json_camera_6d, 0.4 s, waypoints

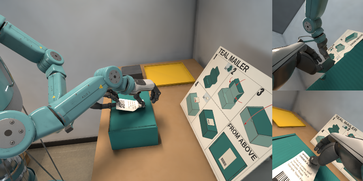R 45 41 709, 22 68 70, 89 -43 14, 23, tips 19 28 125, 21 66 125, 5 66 125. L -81 44 698, 93 20 30, -33 81 48, 8, tips 16 -35 124, 21 -58 124, 4 -58 125. Base. Camera 512, -9 -85 -52
{"right": {"position": [0.045, 0.041, 0.709], "rotation": [-0.395, -0.593, 0.701, 0.892, -0.430, 0.139], "gripper": 0.023, "thumb": [0.019, 0.028, 0.125], "index": [0.021, 0.066, 0.125], "middle": [0.005, 0.066, 0.125]}, "left": {"position": [-0.081, 0.044, 0.698], "rotation": [0.147, 0.545, -0.825, -0.329, 0.814, 0.479], "gripper": 0.008, "thumb": [0.016, -0.035, 0.124], "index": [0.021, -0.058, 0.124], "middle": [0.004, -0.058, 0.125]}, "base": [0.000, 0.000, 0.000]}

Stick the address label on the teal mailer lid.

{"right": {"position": [0.047, 0.056, 0.714], "rotation": [-0.391, -0.588, 0.709, 0.893, -0.427, 0.138], "gripper": 0.029, "thumb": [0.012, 0.021, 0.126], "index": [0.021, 0.065, 0.125], "middle": [0.005, 0.065, 0.125]}, "left": {"position": [-0.101, 0.045, 0.696], "rotation": [0.146, 0.545, -0.825, -0.332, 0.813, 0.478], "gripper": 0.005, "thumb": [0.014, -0.038, 0.123], "index": [0.021, -0.057, 0.124], "middle": [0.004, -0.058, 0.125]}, "base": [0.000, 0.000, 0.000]}
